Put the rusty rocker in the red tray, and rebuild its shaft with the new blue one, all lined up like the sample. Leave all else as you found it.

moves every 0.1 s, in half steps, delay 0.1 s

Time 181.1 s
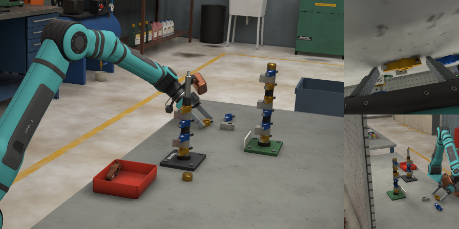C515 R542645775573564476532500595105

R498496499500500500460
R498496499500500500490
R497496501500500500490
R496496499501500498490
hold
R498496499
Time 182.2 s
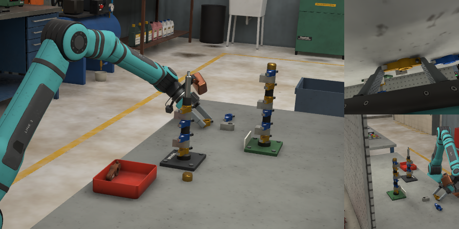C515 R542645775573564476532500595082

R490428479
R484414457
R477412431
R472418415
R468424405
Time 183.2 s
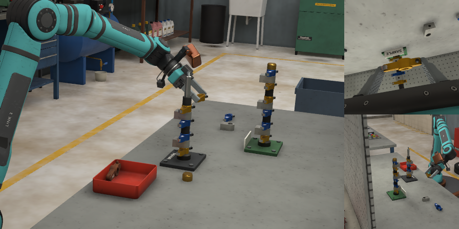C515 R532612743573564476531499595082

R468424402
R468426402
R468426402
R468426402
R467426404
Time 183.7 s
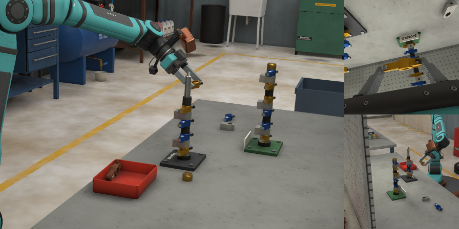C515 R525595719573564476531499595082

R468426402
R468426402
R469428401
R473434396
R479444390
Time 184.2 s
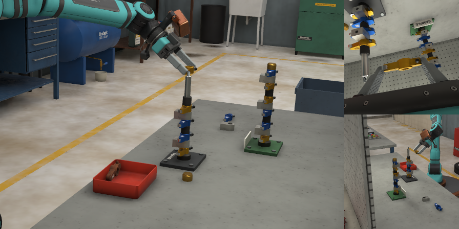C515 R518578696573564476531499595082

R488458387
R496470390
R502484409
R502490433
R501496464
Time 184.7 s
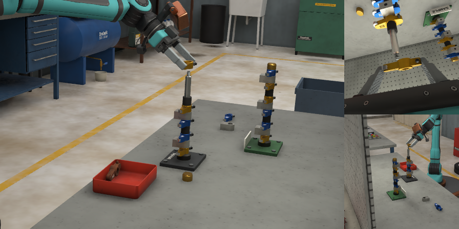C515 R517571672573564476531499595082

hold
hold
hold
R497506501
R497516501
R497522501
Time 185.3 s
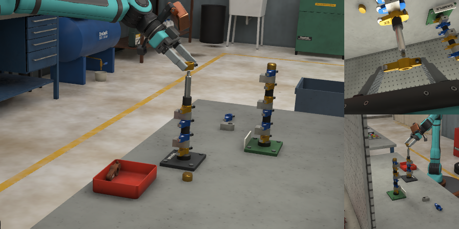C515 R517572669573564476532499595082

R497520501
R497514501
R497510501
R497506501
R497506501
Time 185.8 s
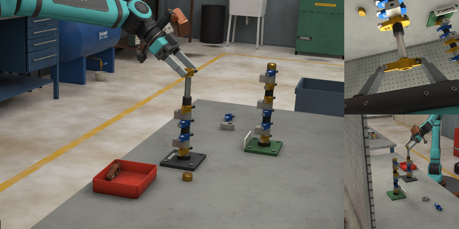C515 R518576669573564476532499595082

R496508499
R496512499
R496524499
R497536501
R497550501499498502500
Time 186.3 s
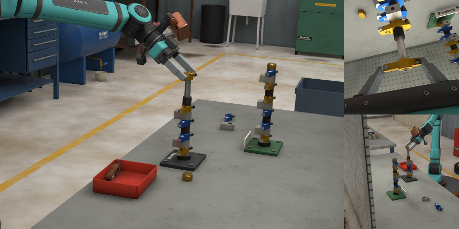C515 R517580669573564476532499595082

R498556499
R497550498
R496536499
R496518499
hold
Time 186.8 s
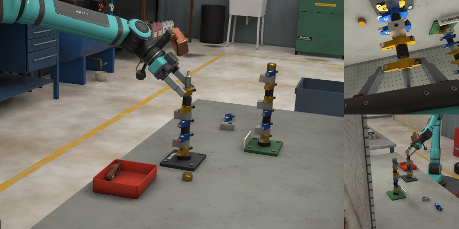C515 R517592669573564476531500595082

hold
R497498500500500500523
hold
hold
hold
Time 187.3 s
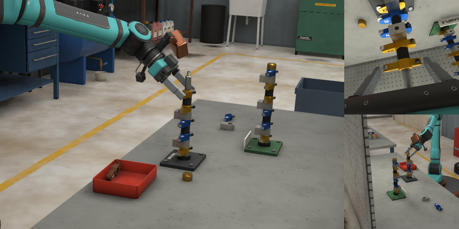C515 R517593670573564476531500595105

R496494499
R483484503
R469472513
R454464534
R454468558500502500460
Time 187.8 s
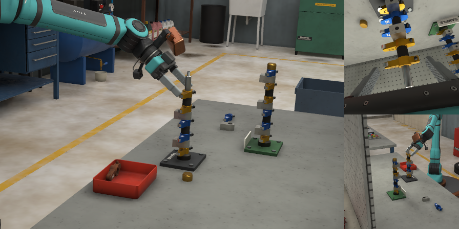C515 R514590671573564476531500595105

R479496583500502500460
R509526599500500500463
R531548606500500500500
R537550608
R541550606
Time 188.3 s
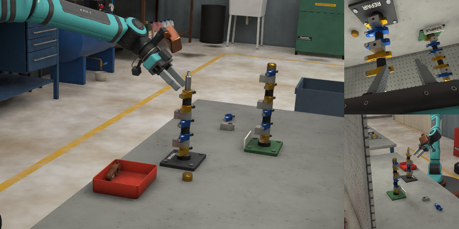C515 R514593692573564476532500595058

R546548604
R551548603
R555548600
R557548597
R560548596
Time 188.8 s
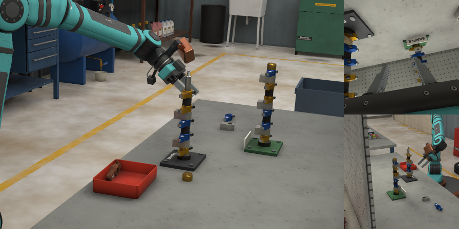C515 R526605716572564475532500595058

R560546596
R560546596
R560546596501500498500
R561548595
R561548595
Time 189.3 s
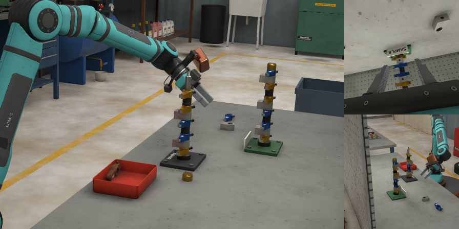C515 R541617739572564475532500595058

R562548595
R560546594
R556542589
R546534572
R530522552
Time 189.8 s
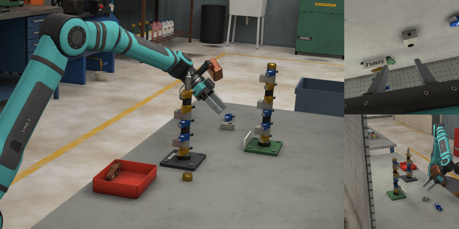C515 R555629761572564475532500595058

R515510527
hold
R499498502500500500500
hold
hold
R507512497
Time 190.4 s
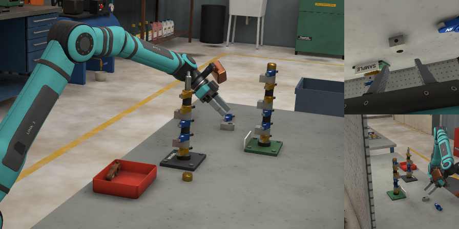C515 R559631766572564475532500595058

R517530492
R529550489
R535558487
R532552488
R523538491
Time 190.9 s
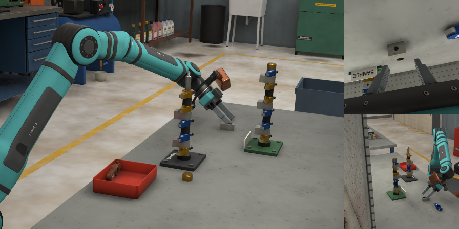C515 R563639765572564475532500595058

R511518495
hold
hold
R497496501500500500460
R497496501500500500460
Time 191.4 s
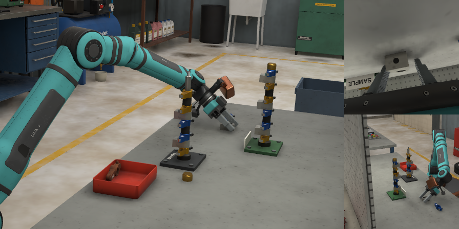C515 R567645764572564475532500595058

R497496501500500500460
R498496499501500498467
hold
hold
hold
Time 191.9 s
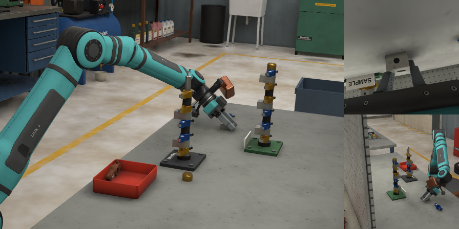C515 R567645764573564476532500595032

R496478499
R495458497
R488430482
R480416462
R468410440500500500500
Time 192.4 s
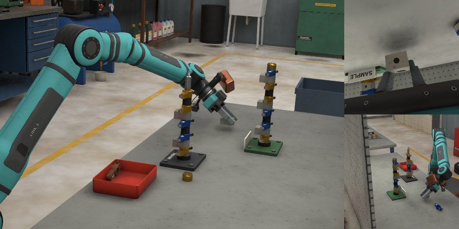C515 R566637762573564476532500595032

R460416424
R457422415
R453426412
R454426412
R454426412
